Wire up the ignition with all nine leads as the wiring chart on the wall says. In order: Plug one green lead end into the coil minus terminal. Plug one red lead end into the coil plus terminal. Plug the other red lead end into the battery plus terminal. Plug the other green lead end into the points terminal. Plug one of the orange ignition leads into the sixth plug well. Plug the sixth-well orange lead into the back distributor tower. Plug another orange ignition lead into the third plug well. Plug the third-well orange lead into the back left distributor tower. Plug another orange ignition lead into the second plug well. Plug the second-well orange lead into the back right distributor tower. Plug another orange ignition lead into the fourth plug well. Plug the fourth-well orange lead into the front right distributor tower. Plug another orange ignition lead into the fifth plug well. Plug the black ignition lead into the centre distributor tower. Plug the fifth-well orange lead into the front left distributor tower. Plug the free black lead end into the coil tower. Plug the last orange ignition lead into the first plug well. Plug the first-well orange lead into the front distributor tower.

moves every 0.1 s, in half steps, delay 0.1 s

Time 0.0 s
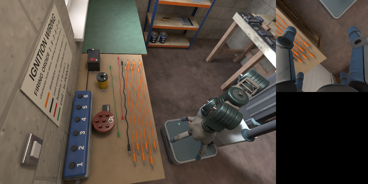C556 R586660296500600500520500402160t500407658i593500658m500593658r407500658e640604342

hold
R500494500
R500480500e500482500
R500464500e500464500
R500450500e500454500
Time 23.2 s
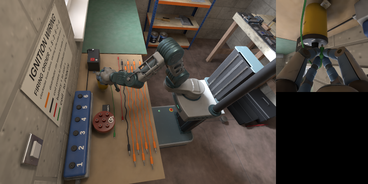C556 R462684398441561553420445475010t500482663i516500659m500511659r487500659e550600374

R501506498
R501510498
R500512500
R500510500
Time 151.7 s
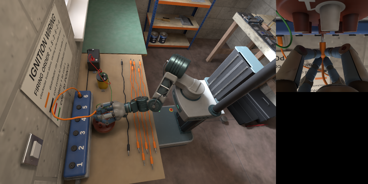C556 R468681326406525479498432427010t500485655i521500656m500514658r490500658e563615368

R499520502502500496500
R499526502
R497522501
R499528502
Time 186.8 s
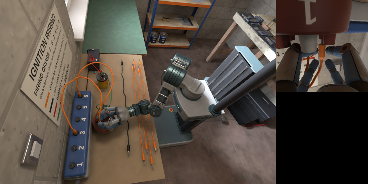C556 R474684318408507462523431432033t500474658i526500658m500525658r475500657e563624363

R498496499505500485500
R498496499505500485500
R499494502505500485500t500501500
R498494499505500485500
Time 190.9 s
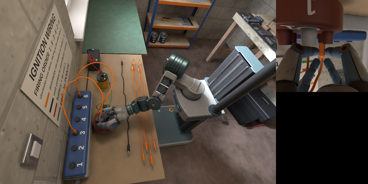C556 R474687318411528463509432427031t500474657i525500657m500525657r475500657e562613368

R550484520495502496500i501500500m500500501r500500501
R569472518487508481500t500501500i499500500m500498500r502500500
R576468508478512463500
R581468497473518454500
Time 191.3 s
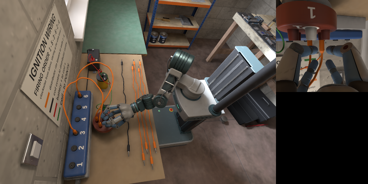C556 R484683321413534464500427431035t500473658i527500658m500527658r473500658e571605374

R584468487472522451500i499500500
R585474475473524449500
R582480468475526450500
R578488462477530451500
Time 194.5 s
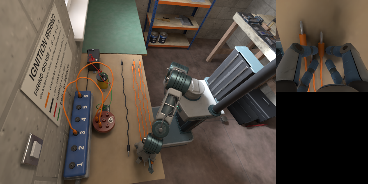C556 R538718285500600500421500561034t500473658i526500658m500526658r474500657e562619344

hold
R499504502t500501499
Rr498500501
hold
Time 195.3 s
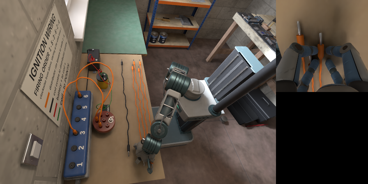C556 R537719285500600500421500561034t500474657i526500658m500526658r475500657e561620344

Ri495500500m500495500r505500500
Ri495500500m500495500r506500500
Ri495500500m500495500r506500500
Ri495500500m500495500r506500500
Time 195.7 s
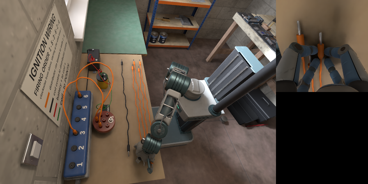C556 R537719285500600500421500561028t500473657i520500658m500520658r480500658e561620344

Ri499500500m500495500r506500500
Rm500495500r507500499
Rm500495500r508500499
Rm500494499r508500498
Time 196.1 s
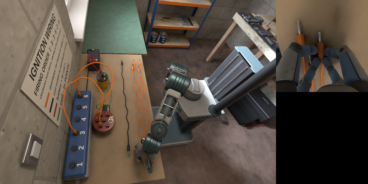C556 R537719285500600500421500561024t500472657i519500658m500515658r483500659e561620344

Rm500493499r509500498
Rm500493499r510500498
Rm500498499
Rm500498498
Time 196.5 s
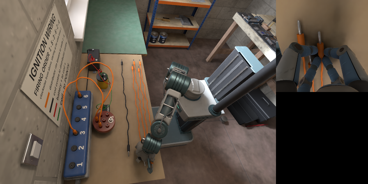C556 R537718285500600500421500561022t500472657i519500658m500514660r484500661e561620344

Rt500507498i487500494m500484492r518500491
Rt500515493i475500486m500472483r529500481
Rt500521489i468500478m500463474r538500472
Rt500518491i470500481m500465476r537500474
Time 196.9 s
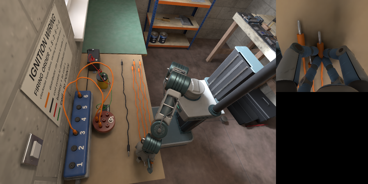C556 R537718285500600501421500561016t500477655i515500656m500513659r486500660e561620344

Rt500512495i476500486m500470481r531500480
Rt500507497i482500490m500476486r526500484
R498496499500498504500t500504499i488500494m500481490r520500489
R500476500500494509500t500500501i494500497m500487494r514500493
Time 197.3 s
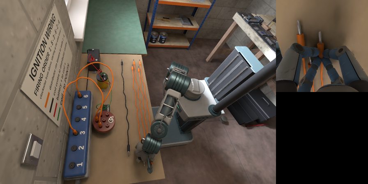C556 R537718285500600500421500561016t500478655i515500656m500513659r486500660e562619344

R502452501501484516500
R501432507502474528500m500487494r514500493
R499424511506466538500t500502499i492500497
R493420514510462545500
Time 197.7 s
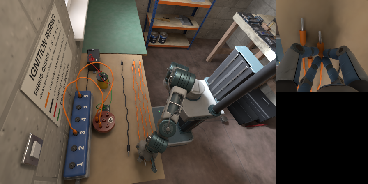C556 R536708286486599501414487550018t500476657i516500657m500513659r485500660e570612347

R483420516514462545500
R470424517519464544500
R460428514520464545500
R450434512522466546500
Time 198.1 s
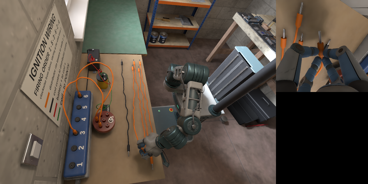C556 R531692289456590502413457524018t500476656i516500657m500513659r485500660e579605348

R440440509525468545500
R428446507529470545500
R416454504531472546500
R404460501531474546500
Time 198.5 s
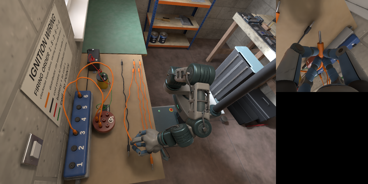C556 R517680291431572503428431495018t500476656i516500657m500513659r485500660e581605344

R394468498534476545500
R386476496536478544500e472542457
R382484492536480544500
R376490489535484543500
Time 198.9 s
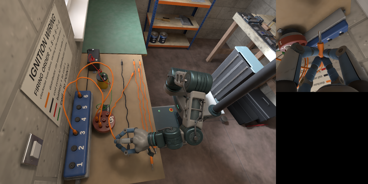C556 R495673290412547505454418467018t500476656i516500657m500513659r485500660e575613336

R375498487536486541500
R375506484536488540500
R376510485535492539500
R381516485535494539500
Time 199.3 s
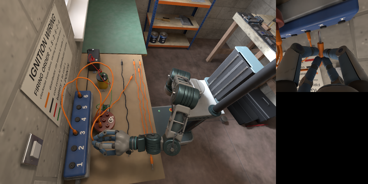C556 R469672288402520505481420443018t500476656i516500657m500513659r485500660e563628324

R396520485529494532500
R418520490517496519500
R444514495508498511500
R473508496
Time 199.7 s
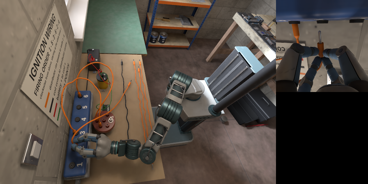C556 R450675285400501505496429430018t500476656i516500657m500513659r485500660e554644318

hold
hold
hold
hold
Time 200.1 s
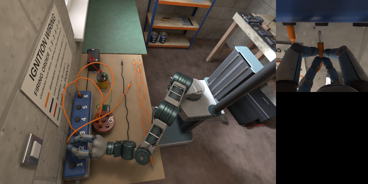C556 R448676285400500505497429429018t500476656i516500657m500513659r485500660e553645318

hold
R501502503492500498500
R502506501487500500500
R500508500489500499500
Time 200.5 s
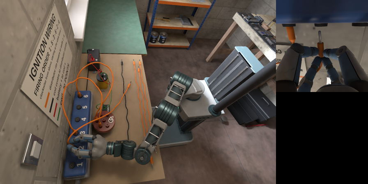C556 R448676285400500504497426433018t500476656i516500657m500513659r486500660e553645318

R500510500496500500500
R499510502
R500512500
R500518500
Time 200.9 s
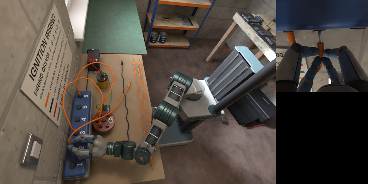C556 R448679285400500504497425434018t500476656i516500657m500513659r486500660e553647318

R500524500
R500526500501500498500
R500522500
R500520500
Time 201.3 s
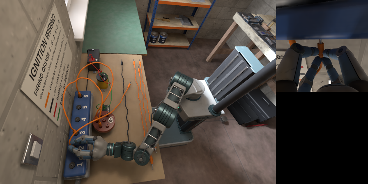C556 R448683285400500504497425434018t500477656i516500657m500513659r486500660e553650317

hold
hold
R500504500i494500497m500489495r512500494
R500502500t500500501i500500499m500498497r503500496
R500500500t500499501i506500500m500508498r493500497
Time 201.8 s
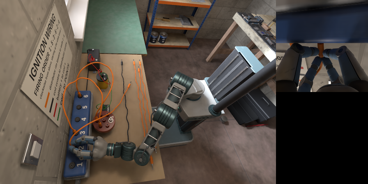C556 R448683285400500504497425434018t500477656i516500657m500513659r485500660e553650317

R499500502499500497500t500499501i508500500m500511498r490500497
R497498501501500494500i509500500m500511499r491500498
R497498501503500488500t500499501i505500500m500506500r494500500
R497496501504500487500i502500500r498500500
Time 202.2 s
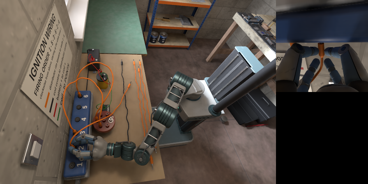C556 R448683285400503504494425434029t500476657i524500657m500524657r476500657e553647318

R496494500502498486500
R495496502502500486500
R496496503502500486500
R497496501502500486500
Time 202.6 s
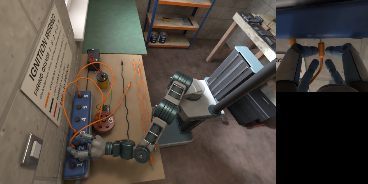C556 R447683285401513505487428432031t500475658i525500657m500525657r475500657e553641320

R496494503502498486500
R495496502503498484500
R496496500504500487500
R498496499502500492500
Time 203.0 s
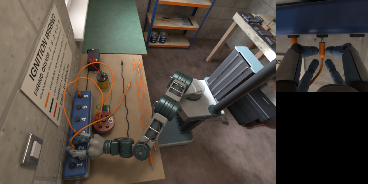C556 R446682285403524504480431430031t500475658i525500657m500525657r475500657e552636322

hold
hold
hold
hold
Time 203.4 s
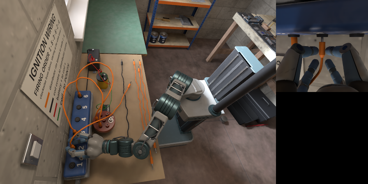C556 R446682285403526504479432430031t500475658i525500657m500525657r475500657e552635322

Rt500506499i496500500m500495500r504500500
hold
Rt500506500i495500500m500495500r504500500
Rt500499500i501500500m500495500r504500500
Rm500495500r504500500
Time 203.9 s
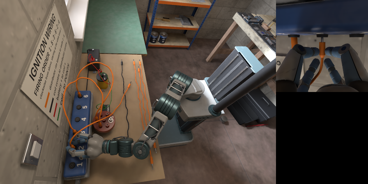C556 R446682285403526504479432430022t500479658i523500658m500520657r479500657e552635322

Rm500495500r504500500
Rm500495500r504500500
Rm500495500r504500500
Rm500494500r505500500
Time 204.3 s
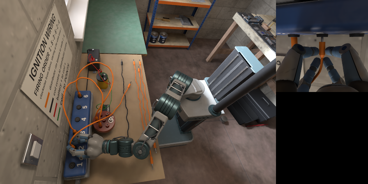C556 R446682285403526504479432430019t500477658i524500658m500515658r483500658e552635322

Rm500493499r506500500
Rm500497499r507500499
Rt500502499i498500499m500494497r504500498
Rt500513494i482500491m500478487r520500488
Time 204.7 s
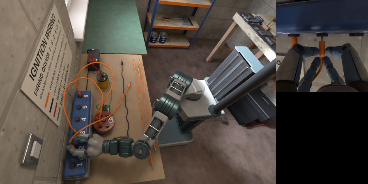C556 R446682285403526504479432430019t500477658i524500658m500515660r484500659e552635322

Rt500523488i467500481m500464475r535500476
Rt500528483i461500473m500456464r542500466
Rt500521488i469500480m500464473r535500474
R499504502t500518490i474500484m500469478r531500479
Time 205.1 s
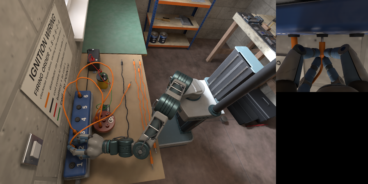C556 R446682285403526504479432430010t500482656i518500655m500511658r487500657e552635322

R499510502501500498500
R497516501t500519489i472500483m500467476r533500477
R497522501500500496500t500521487i469500479m500463472r536500473
R497528501t500524485i466500476m500460468r539500469
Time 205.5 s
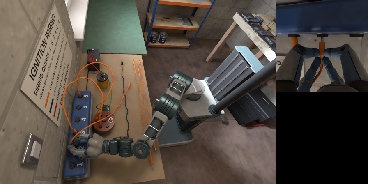C556 R446682285403526504479432430010t500482656i518500655m500511658r486500658e552636322

R497532501t500525485i464500474m500459466r541500467
R497538501
R497536501
R499528502
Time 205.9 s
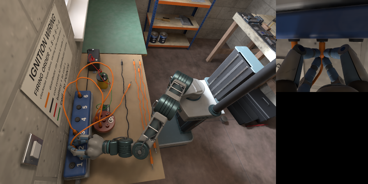C556 R446685285404526504479431431010t500482655i518500655m500511658r487500657e551638322

R497528501
hold
hold
R497514501t500522487i468500478m500463470r537500471e497508505
R500504500t500510494i482500490m500482486r519500486
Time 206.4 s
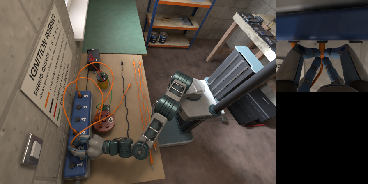C556 R446685285403526504479431431010t500482655i518500655m500511658r487500657e551638322

R500502500t500497500i501500499m500506497r496500497
R499502502t500492502i508500502m500515500r487500500
Rt500492502i508500502m500516501r486500501
R504502502t500493502i508500503m500513501r488500502
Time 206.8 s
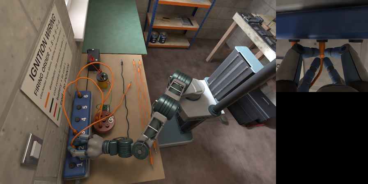C556 R446685285404528504478432430024t500477657i522500656m500520656r479500656e551638323

R528492498t500498501m500505501r496500501
R559482497i501500500m500500501r501500500
R591474499t500501500i499500500m500498500r502500500
R609472508
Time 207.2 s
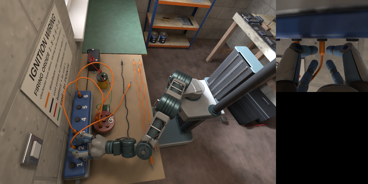C556 R454683285404528504478432430036t500473658i527500658m500527658r473500657e557631323

R622472514i499500500
R624474524504500497500
R620476538511498486500
R617476547521494475500
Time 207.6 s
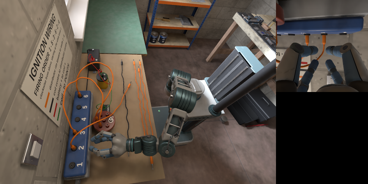C556 R479678288404529503478434429034t500473658i527500658m500526657r474500658e571618329

R613476561529490467500
R606480571532488462500
R594482585533484458500
R585484596534480457500
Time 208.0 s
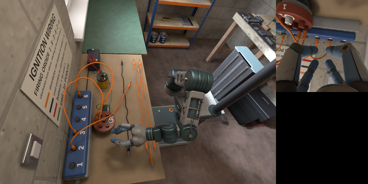C556 R502674301413549503472455416034t500473658i527500658m500526657r474500658e580601348

R573488606532476456500
R562492612531474453500
R547496618529470454500
R536500624526468455500
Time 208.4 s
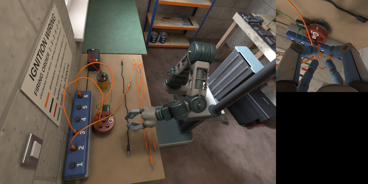C556 R517672323431573502479483404034t500473658i527500658m500526657r474500658e581591379

R524506629523468456500
R515510629522466455500
R504514631518466458500
R495516631515464460500
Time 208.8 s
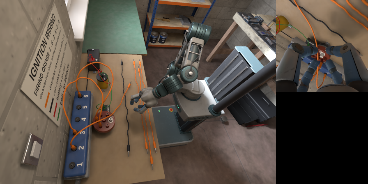C556 R522674349456590502500502400034t500473658i527500658m500526657r474500658e586590405

R487524629512466461500
R480530624508466464500
R473538620506468465500
R470546617505470467500
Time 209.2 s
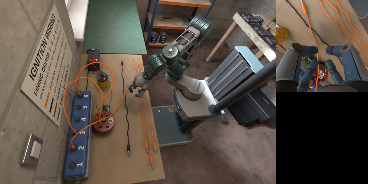C556 R520680375480598501526506404034t500473658i527500658m500526657r474500658e587590411

R467560611502472472500
R465570601500476478500e424520515
R470584585500486487500e427526518
R477592567
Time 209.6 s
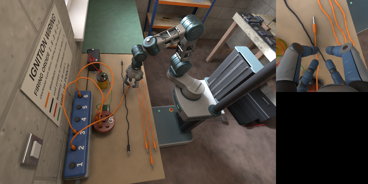C556 R513693397500600500544500410034t500473658i527500658m500526657r474500658e573593413

R484584539
R491566518
R497538505
hold
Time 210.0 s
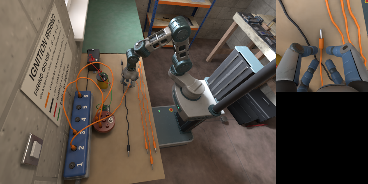C556 R511709405501600500545499411034t500473658i527500658m500526657r474500658e564597414

hold
hold
hold
hold
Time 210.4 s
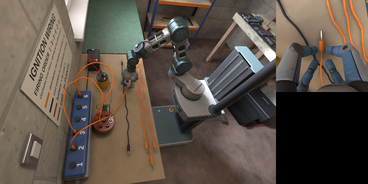C556 R511709405500600500545500411034t500473658i527500658m500526657r474500658e565597414

R500518500
R500538500
R502542501
R500532500
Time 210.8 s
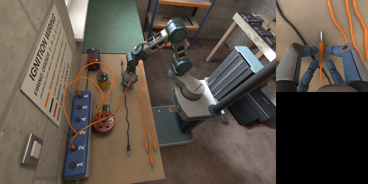C556 R511715405500600500545500411034t500473658i527500658m500526657r474500658e561599413

R500524500
R500520500
R500512500
hold
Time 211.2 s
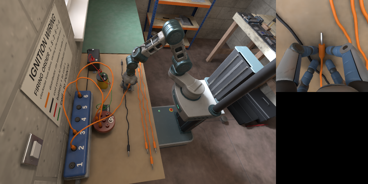C556 R511719405500600500545500411034t500473658i526500658m500526657r474500658e559600413

hold
Rt500505500i495500500m500495500r505500500
hold
Rt500506500i495500500m500495500r505500500
Rt500506500i495500500m500495500r505500500
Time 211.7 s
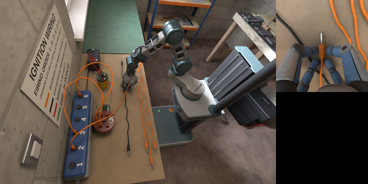C556 R511719405500600500545501410027t500477658i523500658m500523657r477500658e559600413

Rt500500499i500500499m500495500r505500500
Ri500500499m500495500r505500500
Rt500499499m500495500r505500500
Rm500495500r505500500
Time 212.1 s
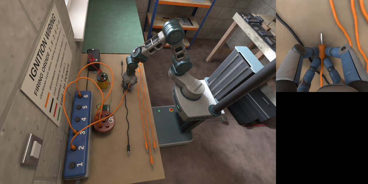C556 R511719405500600500545500411021t500477657i523500657m500517657r483500657e559600413

Rm500495500r505500500
Rm500494499r506500499
Rm500493499r507500499
Rm500492499r508500499
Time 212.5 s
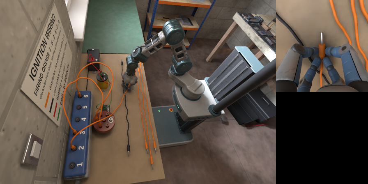C556 R511719404500600500545500411020t500477657i523500657m500516659r485500659e559600413

Rm500496498r504500498
Rt500508496i487500494m500484491r516500491
Rt500516492i475500487m500473482r528500482
Rt500521489i469500481m500465475r535500475
